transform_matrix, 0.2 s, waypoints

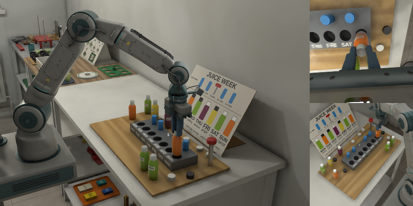R 510 -275 999, 0 0 -100, 1 -100 0, 21. Base. Camera -107 -1207 1576, 45 80 -38, 87 -49 1
matrix: 1.000 0.008 0.003 0.510 0.008 -1.000 -0.003 -0.275 0.003 0.003 -1.000 0.999; gripper: 0.021
base: 0.000 0.000 0.000

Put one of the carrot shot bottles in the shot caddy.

matrix: 1.000 0.008 0.003 0.512 0.008 -1.000 -0.004 -0.275 0.003 0.004 -1.000 0.994; gripper: 0.000
